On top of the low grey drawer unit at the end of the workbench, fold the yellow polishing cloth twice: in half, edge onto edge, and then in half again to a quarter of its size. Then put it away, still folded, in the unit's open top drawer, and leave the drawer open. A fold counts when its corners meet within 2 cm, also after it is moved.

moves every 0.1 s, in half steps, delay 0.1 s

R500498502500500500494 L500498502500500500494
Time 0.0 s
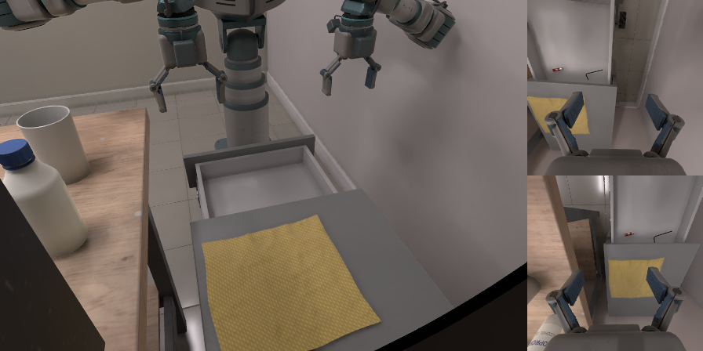C538 R465571395500600501596500529096e389526417 L545582433500600500596500530096e602559479

R500508498498500500500 L495504493498500500500e497496495
R502522490494500499485 L487516477494500499482e497488487
R505542479492500498500 L476532458492500498500e493478476
R507560469488500497483 L468546442488500497470e487470466
R508570465487500495500 L464554431486500497500e476482462
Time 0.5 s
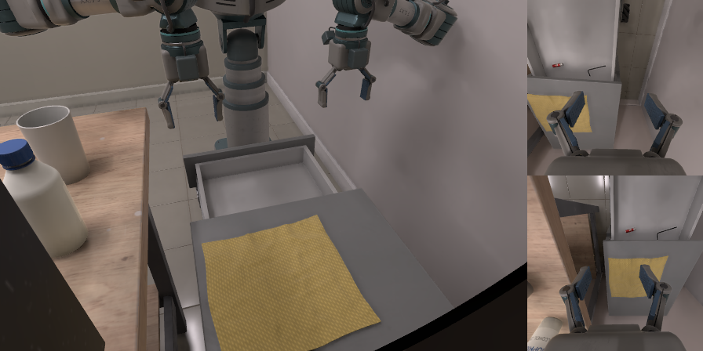C538 R466576393501600498596500529078e389528417 L542586427501600497595500530093e602556476

R508574465485500495483 L462556428484500497473e463506463
R508576463485500495500 L462556428484500497500
R508576463485500495482 L462558428484500497482
R508576465485500495500 L462558428484500497500
R508574465482498496484 L460558428485500495484
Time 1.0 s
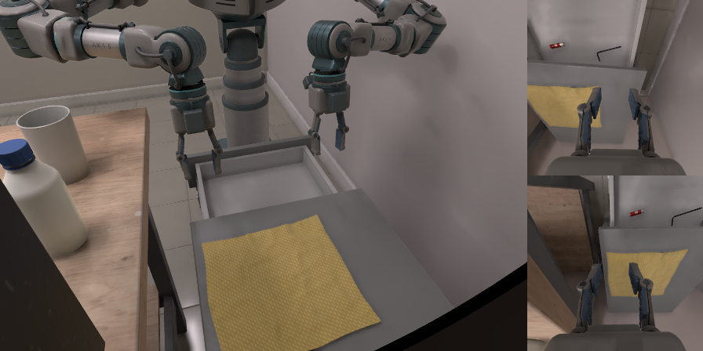C538 R468600381505599484596500529041e390538417 L530604406505599484596500530040e591557466

R508572465484498497500 L462556428485500495500
R508570465485500495492e516532500 L464554433484500497492
R508558471487500495500 L471544445486500497500
R506540481490500498500 L478530460490500500500
R504520491494500499500 L488516479494500501500
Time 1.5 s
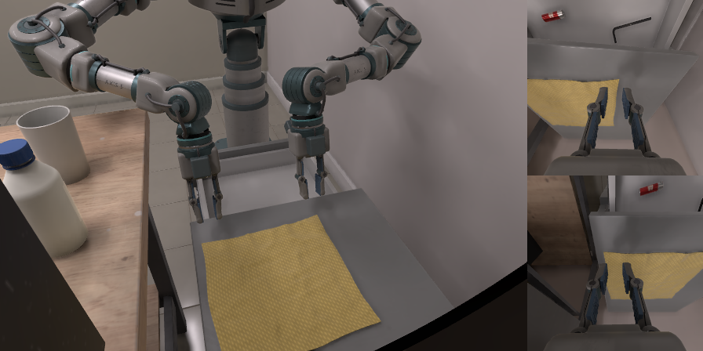C538 R470619372508596472596500529024e393547417 L521619388509596473596499530024e576563458

R502504498
L500498502
hold
hold
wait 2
R502494502 L501494504
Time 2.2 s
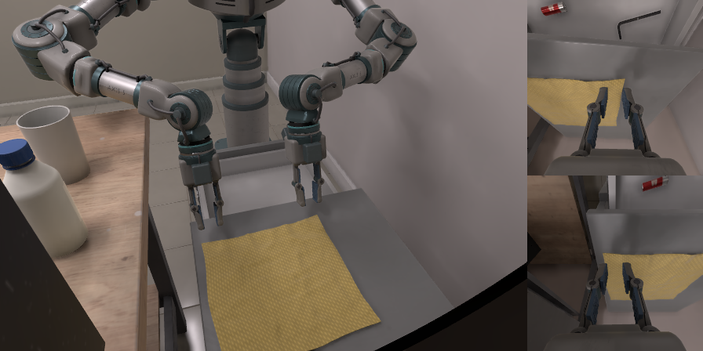C538 R470621371509595471596500529024e394548418 L520621386509595471596500529024e573564458

hold
R502494502 L502494502
hold
hold
R504502493 L504504491498496500500
R508510481 L507512477498490500500
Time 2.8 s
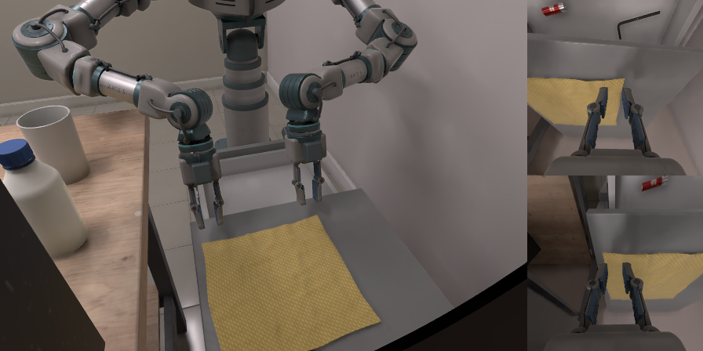C538 R470620371509595471596500529024e394548418 L520620386509595471596500529024e573564458

R509522475 L506520473500488500500
R507526477 L506526475500488500500
R505524487 L503524484500492500500e475502491
R503520497 L503520495500496500500
R502516502 L502516500
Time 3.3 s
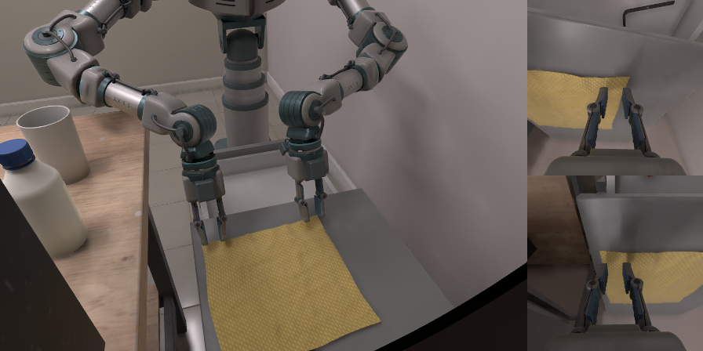C538 R472626365509595471596500529024e399551417 L521626380512595472592500538024e567565456

R502512502 L502514502
R500510500 L502512502
R500510502 L499510504
L499504504
hold
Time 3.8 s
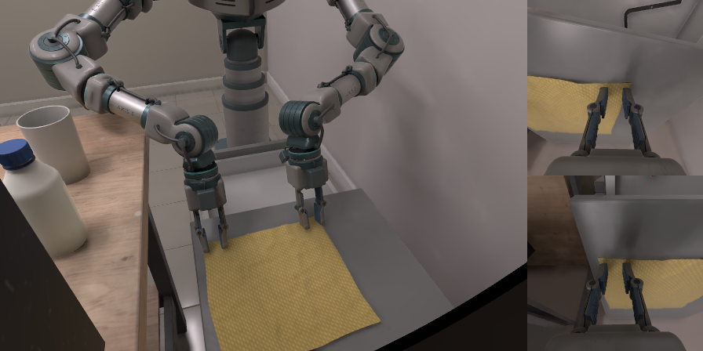C538 R472631365509595471596500529024e400553417 L521630379512595472592500539024e566566456

L502504502
L502504502500500500500
R502502502500500500490 L502504502500500500490
R503502503500500500490 L498504502500500500490
R507504504500500500490 L494504499500500500490
R507504504500500500492 L494506499500500500492
